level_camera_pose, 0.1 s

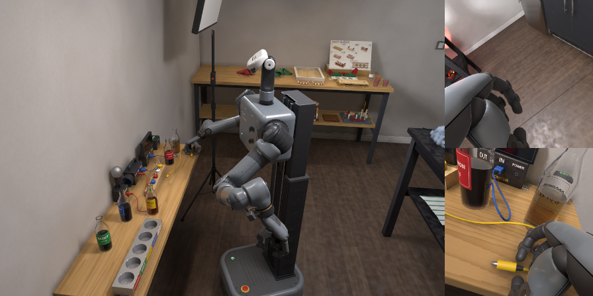R -190 1085 1850, -1 95 -31, -96 8 26, 11, tips 17 27 107, 26 65 109, 6 44 75, -13 40 66. L 161 834 788, -24 96 -10, -95 -21 23, 10, tips 17 -28 108, 26 -65 109, 6 -44 75, -13 -41 67. Base. Camera 1084, 0 49 87, 100 -1 0
R452771713499595469404508526011t500500500i500500500m500500500r500500500 L540709447476596490405479523010t500500500i500500500m500500500r500500500 B500500500

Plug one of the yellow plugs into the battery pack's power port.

R452771713499595469404508526006t500505500i500495500 L540709447476596490405478523010
